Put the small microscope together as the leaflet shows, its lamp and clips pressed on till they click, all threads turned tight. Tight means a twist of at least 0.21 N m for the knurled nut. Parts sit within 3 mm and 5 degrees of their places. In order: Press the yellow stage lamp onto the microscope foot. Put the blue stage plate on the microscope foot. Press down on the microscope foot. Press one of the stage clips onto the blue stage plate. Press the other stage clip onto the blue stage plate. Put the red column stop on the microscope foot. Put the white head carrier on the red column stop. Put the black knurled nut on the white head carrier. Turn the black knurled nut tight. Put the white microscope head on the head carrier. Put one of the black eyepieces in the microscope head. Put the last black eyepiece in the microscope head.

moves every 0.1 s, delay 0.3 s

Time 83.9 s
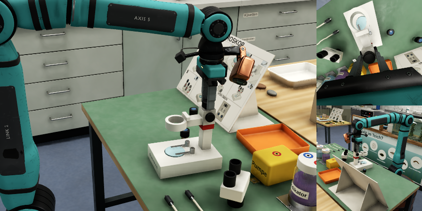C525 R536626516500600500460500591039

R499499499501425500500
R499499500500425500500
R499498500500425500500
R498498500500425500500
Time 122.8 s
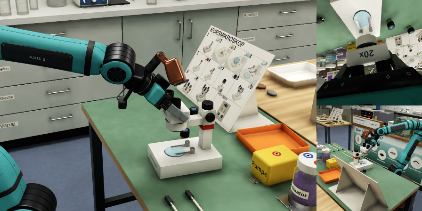C525 R516628509570568522470500596092

hold
hold
hold
R500498499500500500500
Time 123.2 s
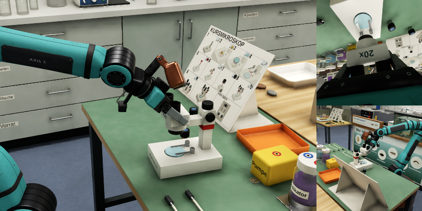C525 R515630509571567522470500596092

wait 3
R500499499500500500518
hold
hold
R499500500
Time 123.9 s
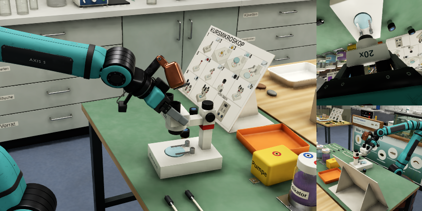C525 R516630509570567522470500596098

R495496499
R485487495
R473475491
R461463488
R454455487500501500500
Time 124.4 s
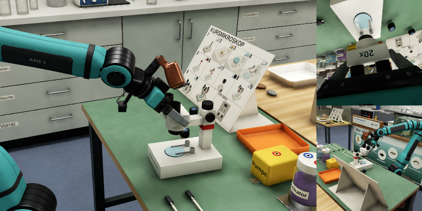C525 R515630509570568522470500596110

R451452489500503500500
R451452494500504501500
R453453502500505501500
R459459511500505501500
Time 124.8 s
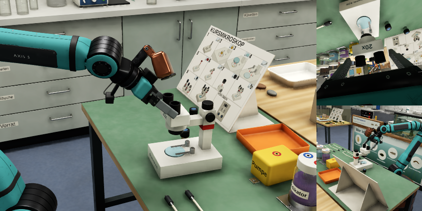C525 R503619506571567522471500596110

R472471519500505500500
R484484525500504500460
R497499530500503500460
R506511534500503500460
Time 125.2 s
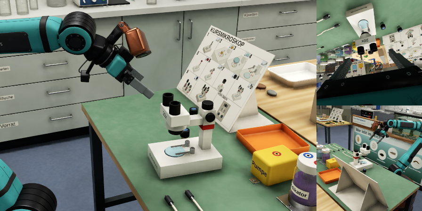C525 R489605507571568518476500597110

R514521537500503501477
R521531538500504501500
R528539539500505501500
R532545538500505500500
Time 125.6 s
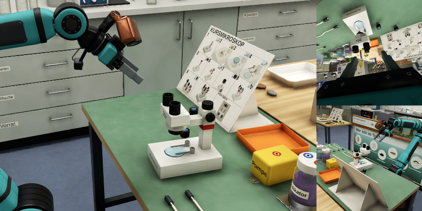C525 R487604516572568514480500598057

R534549536501505500500
R535552533501505500500
R536554530501506500500
R536555526500506500500
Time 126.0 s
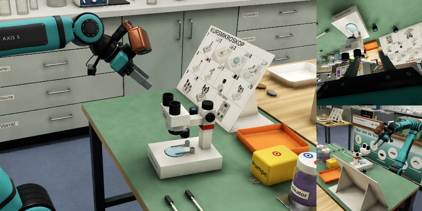C525 R496616528572568510486501599057

R536556523500506500500
R535555519500505500500
R532554515
R526544509500502500500
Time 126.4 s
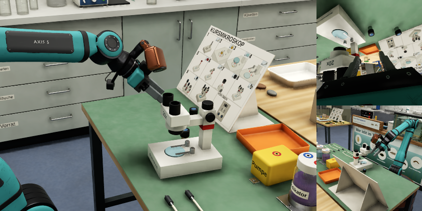C525 R507633537573568506492500600057

R519534505
R511520501
hold
hold
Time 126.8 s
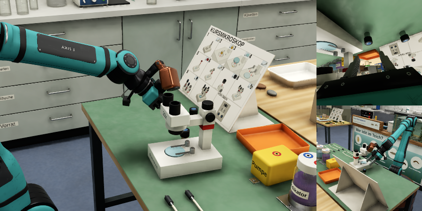C525 R517649542573569503496500600057

hold
hold
R505510500
R510520501
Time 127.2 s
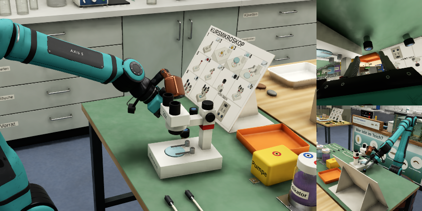C525 R519653542573568503496500600057

R513525501
R512523500
R508517500
R506512499
hold
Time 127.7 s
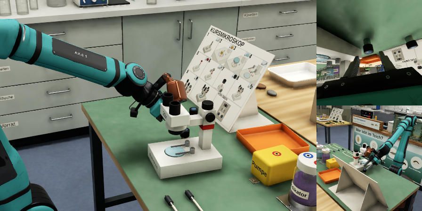C525 R522659542573569502496500600057

hold
R500500500
R500500500500500500460
R500500500500500500460
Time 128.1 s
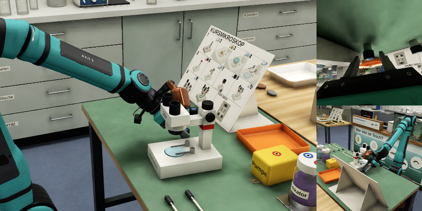C525 R524663542573568503496500600057

R499499500500500500460
R499499499500500500466
hold
hold
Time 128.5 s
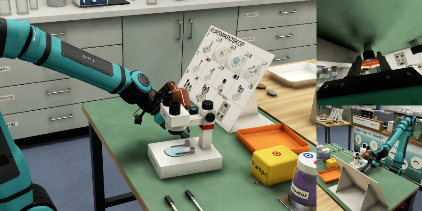C525 R525663542573569503496500600030

hold
R498483499
R495467498500499500500
R490449496
R484440493500497500500
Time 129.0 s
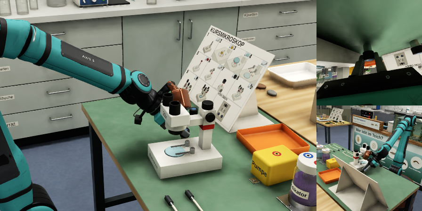C525 R525663542573569502496500600029

R479436490500497500500
R476435487500496500500
R474435484501496500500
R473437482501496500500
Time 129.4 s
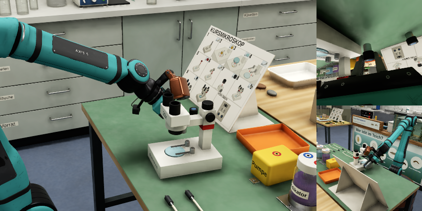C525 R522649541573569504495500600029

R473437480500496500500
R473438477500496500500
R475439473500496500500
R478441470500496500500
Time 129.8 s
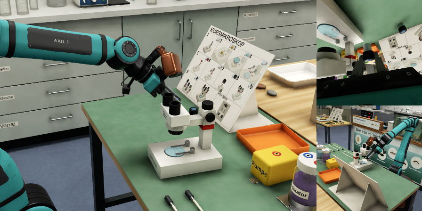C525 R514629536572569507490500600029

R484448466500496500500
R492458463500497500500
R504475463500497500500
R513492466
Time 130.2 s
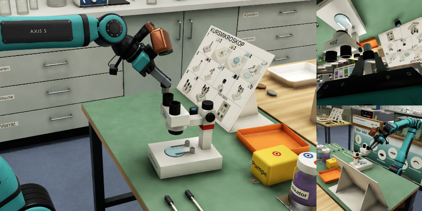C525 R506610528572569510486500599029

R515507476
R512515485
R506513493
hold
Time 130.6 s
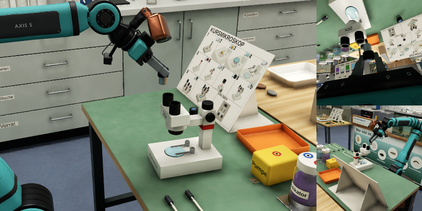C525 R507602517571569513482499598029

hold
R500500499
hold
hold
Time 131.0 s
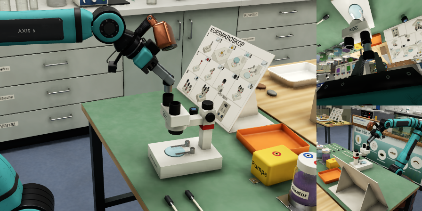C525 R509606515571569513483500598029

R500500499
R500502499
R501505500500500501500
R501506500
R500507500
R500507499
R499508499
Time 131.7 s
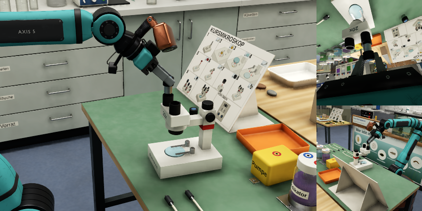C525 R509607514571569513483500598029

R500508499
R500507500
R500507500
R500507500
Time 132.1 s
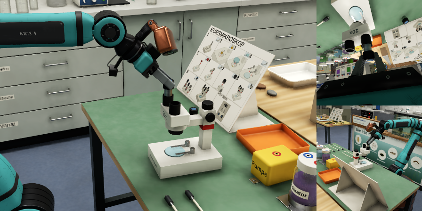C525 R509610514571569513483500598029

R500507499
R500507499
R500507499
R500506499
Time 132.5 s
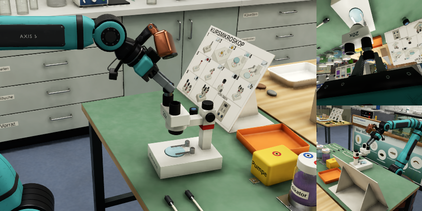C525 R509612515571569513483500598029

hold
hold
hold
R500499499
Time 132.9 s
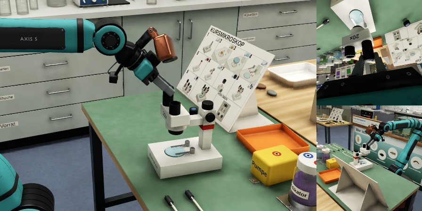C525 R509615514571569513483500598029

hold
hold
hold
R500499500500500500513
hold
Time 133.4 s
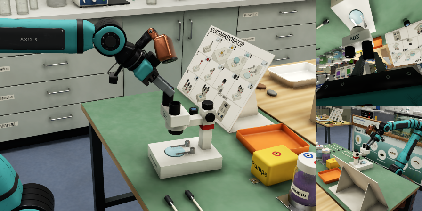C525 R509615514571569513483500598029

hold
R500500499
R496496498
R487488497
R478479499
R474474506500499499500
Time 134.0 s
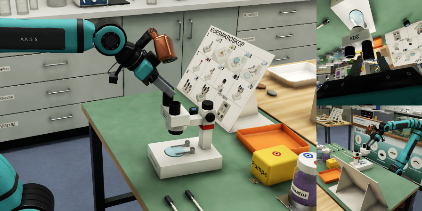C525 R509615514571570513483500598042

R479478519500496499500
R489488538500492500500
R500500554500488500500
R511514564500485500500
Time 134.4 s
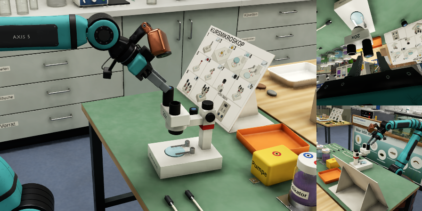C525 R503609515571569513482500598042

R518524567501483499500
R523533565501482499500
R526538562501482499500
R528542559501482499500
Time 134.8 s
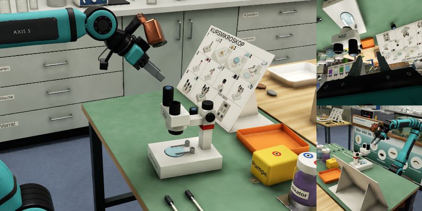C525 R503609531569569521471500596042

R530545556501481500515
R530547553501481500500
R531548551501482499500
R531550548501482499500
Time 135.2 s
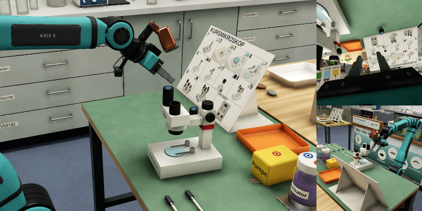C525 R511620550565568534453501588044

R531551545502483499500
R530551541501485499500
R527548535501488499500
R521540526501492499500
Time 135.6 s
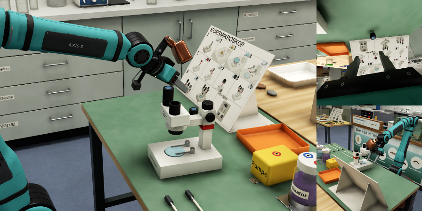C525 R521635566557568546437500577057

R514529517
R507516508
hold
hold
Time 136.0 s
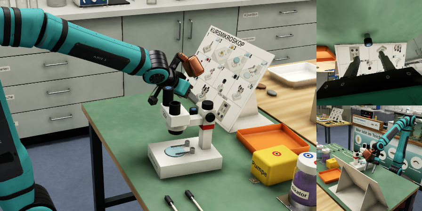C525 R529650577551567554427500569057

hold
hold
hold
hold
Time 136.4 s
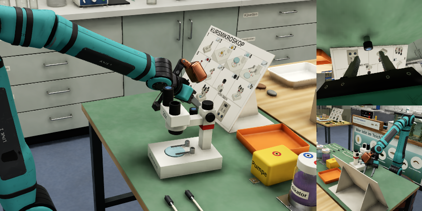C525 R530653579551567554427500568057

R499498501
hold
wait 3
R503509504
R507519508
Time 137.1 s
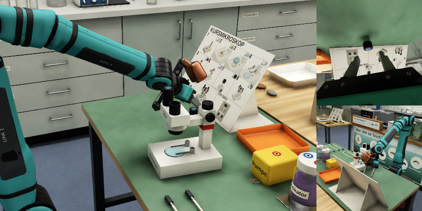C525 R530653579551567554427500568057

R509526510
R508524509
R506518506
R504512504
R502507503
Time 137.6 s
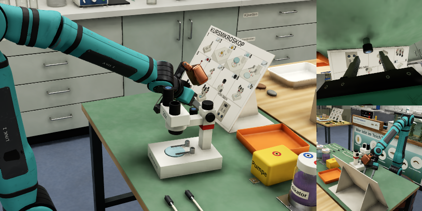C525 R532659581551567554427500568057

hold
hold
R499499500500500500460
R499499499500500500460
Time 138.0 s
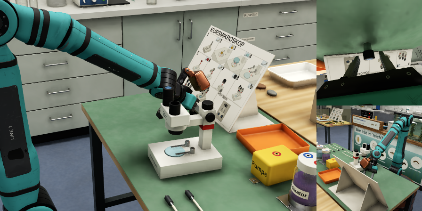C525 R534663583551567554427500568057

R499499499500500500460
R499499499500500500466
hold
hold
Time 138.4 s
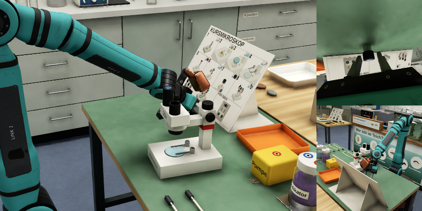C525 R534663583551567554427500568030

R497483496500501500500
R495466491500502500500
R490448481500506500500
R486440472500510500500
R483437465500514500500
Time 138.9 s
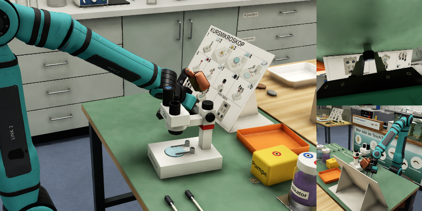C525 R534662583551567554427500568029

R481438460500516500500
R481440457499517500500
R481441454499517500500
R481443451499517500500
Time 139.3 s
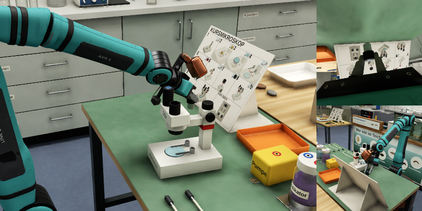C525 R529644574556567549434499575029

R481445449500517500500
R481446446500517500500
R482449444500517500500
R482452441499517500500
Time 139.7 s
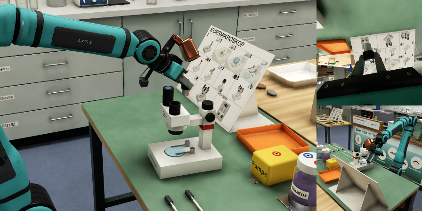C525 R523626560563567538449500586029

R483455439499517500500
R484460435499517500500
R485465432500517500500
R488474428500517500500
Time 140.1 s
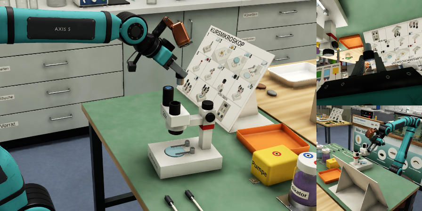C525 R518610543569567526465499594029

R491485427500517500500
R495499428499515500500
R500513435499512501500
R502521452
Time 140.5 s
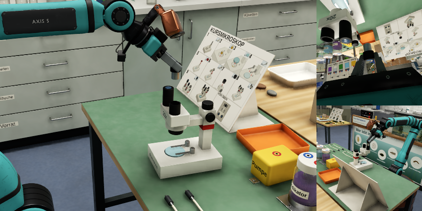C525 R513599522573567514482499598029

R503524470
R502518485499502500500
hold
hold
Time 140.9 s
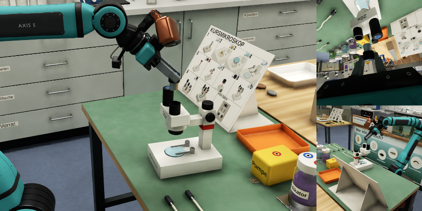C525 R513603503573568505494499600029

hold
hold
hold
hold
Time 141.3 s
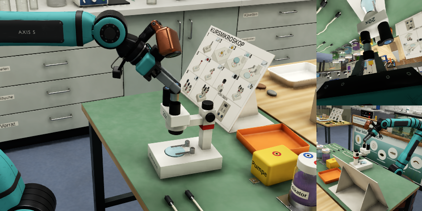C525 R513606500574568503496500600029

R501500499
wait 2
R501501499
R501503499
R501505499
R500506499
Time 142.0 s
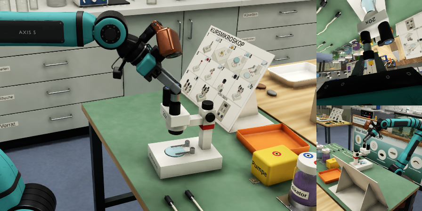C525 R513606500574568503496500600029

R500507499
R500507499
R500507500
R500507500
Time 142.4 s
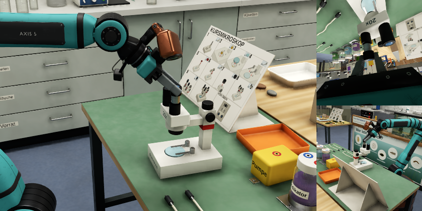C525 R514608500574568503496500600029

R500507500
R500507499
R500507499
R500507499
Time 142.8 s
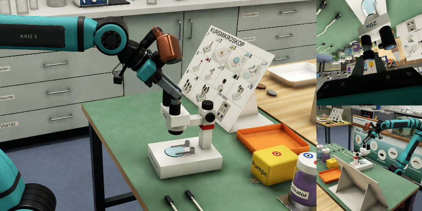C525 R514611500574568503496500600029

R500508499
R500508499
R500506499
hold
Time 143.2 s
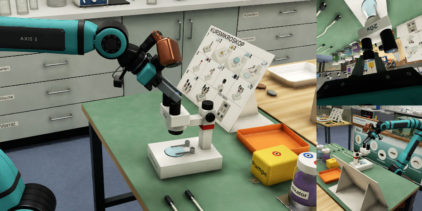C525 R514613500574568503496500600029

hold
R500499499500500500500
hold
hold
